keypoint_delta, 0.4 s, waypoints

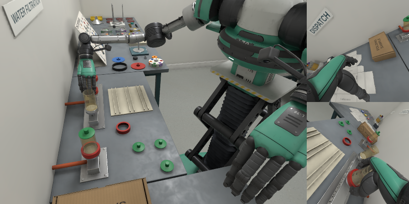R -271 494 751, -8 100 -5, 29 -3 -96, 56, tips 15 11 125, 21 81 125, 4 82 125, -12 80 122, -27 81 109. L 191 298 207, 0 100 -1, 82 1 57, 96, tips 15 12 123, 21 -106 124, 4 -106 125, -13 -107 122, -28 -104 102. Camera 585, 2 60 80, 100 -3 0

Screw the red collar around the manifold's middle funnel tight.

R502501492531499497461500527t501514499i499493500m500496499r500496500l500497500 L500500500
